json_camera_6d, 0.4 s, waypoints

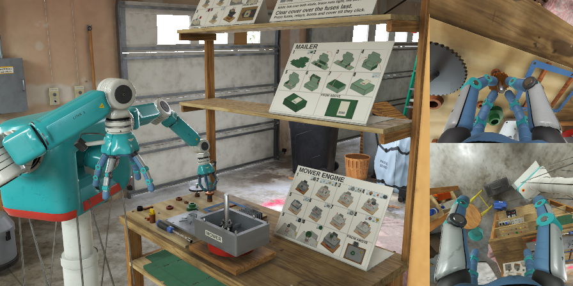R -215 97 1025, 2 98 22, 32 -21 92, 126, tips 0 -73 123, 72 0 123, 0 72 123, -72 0 123. L -26 224 2155, 20 97 10, 95 -22 21, 22, tips 0 18 123, 18 0 123, 0 -18 123, -18 0 123. Base. Camera 751, -2 -98 -21
{"right": {"position": [-0.215, 0.097, 1.025], "rotation": [-0.948, -0.046, 0.314, 0.316, -0.212, 0.925], "gripper": 0.126, "thumb": [0.000, -0.073, 0.123], "index": [0.072, 0.000, 0.123], "middle": [0.000, 0.072, 0.123], "ring": [-0.072, 0.000, 0.123]}, "left": {"position": [-0.026, 0.224, 2.155], "rotation": [-0.227, -0.056, 0.972, 0.953, -0.217, 0.210], "gripper": 0.022, "thumb": [0.000, 0.018, 0.123], "index": [0.018, 0.000, 0.123], "middle": [0.000, -0.018, 0.123], "ring": [-0.018, 0.000, 0.123]}, "base": [0.000, 0.000, 0.000]}

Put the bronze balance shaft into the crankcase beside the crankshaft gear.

{"right": {"position": [-0.215, 0.097, 1.024], "rotation": [-0.948, -0.046, 0.314, 0.316, -0.212, 0.925], "gripper": 0.126, "thumb": [0.000, -0.073, 0.123], "index": [0.072, 0.000, 0.123], "middle": [0.000, 0.072, 0.123], "ring": [-0.072, 0.000, 0.123]}, "left": {"position": [-0.027, 0.225, 2.155], "rotation": [-0.227, -0.056, 0.972, 0.953, -0.217, 0.210], "gripper": 0.013, "thumb": [0.000, 0.013, 0.123], "index": [0.013, 0.000, 0.123], "middle": [0.000, -0.013, 0.123], "ring": [-0.014, 0.000, 0.123]}, "base": [0.000, 0.000, 0.000]}
